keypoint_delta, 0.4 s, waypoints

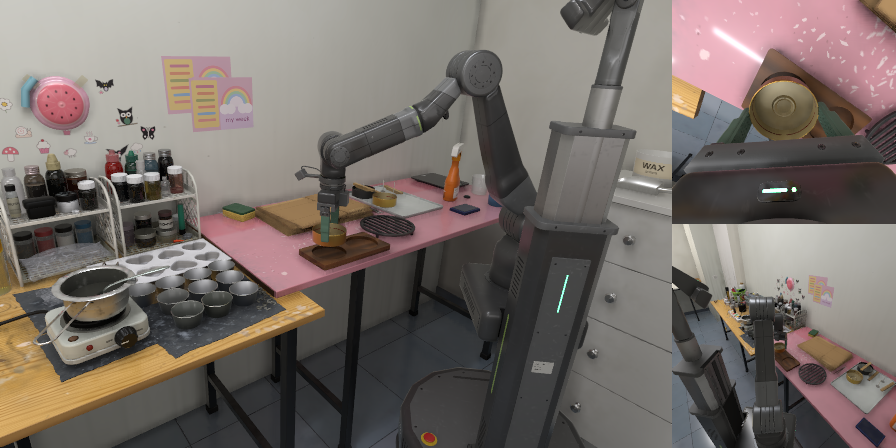R 5 432 1076, 0 100 1, 23 -1 97, 91. Base. Camera 1292, 2 36 93, 100 -5 0

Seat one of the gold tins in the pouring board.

R500507500500500504497501495 B500500500
